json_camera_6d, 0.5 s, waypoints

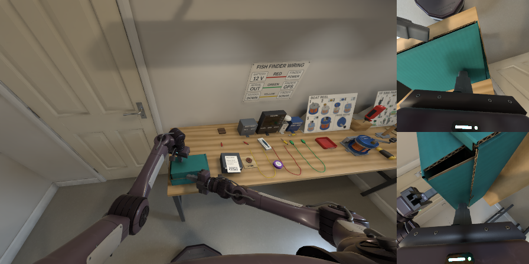R -50 243 717, -83 -7 55, 7 97 23, 0. L -105 167 788, 0 70 71, -96 -21 21, 0. Base. Camera 783, 0 -71 -70
{"right": {"position": [-0.050, 0.243, 0.717], "rotation": [0.555, -0.224, 0.801, 0.067, 0.972, 0.225], "gripper": 0.000}, "left": {"position": [-0.105, 0.167, 0.788], "rotation": [-0.294, 0.680, -0.671, -0.956, -0.209, 0.207], "gripper": 0.000}, "base": [0.000, 0.000, 0.000]}

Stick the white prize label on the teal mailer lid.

{"right": {"position": [-0.018, 0.248, 0.698], "rotation": [0.556, -0.224, 0.801, 0.068, 0.972, 0.225], "gripper": 0.000}, "left": {"position": [-0.105, 0.183, 0.800], "rotation": [-0.293, 0.682, -0.671, -0.956, -0.209, 0.206], "gripper": 0.000}, "base": [0.000, 0.000, 0.000]}
